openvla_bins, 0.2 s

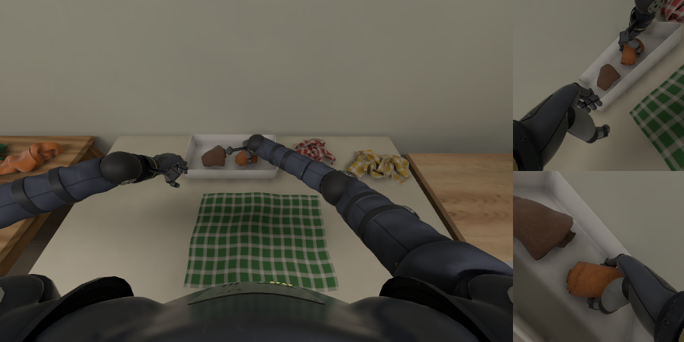R -39 -65 834, 0 57 82, -26 -79 55, 54, tips 15 19 124, 21 86 126, 4 89 125, -13 87 122, -28 88 109. L -265 23 593, -1 57 82, -16 81 -57, 41, tips 15 -19 124, 21 -75 126, 4 -75 125, -13 -75 122, -27 -78 109. Base. Head 0 55. Camera 1467, 0 -57 -82

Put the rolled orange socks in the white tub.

129 124 121 128 128 128 136 128 127 128 128 128 128 128 127 128 128 127 128 128 127 128 128 128 128 128 128 128 107 128 128 128 128 128 128 128 128 128 128 128 128 128 128 128 128 128 128 128 128
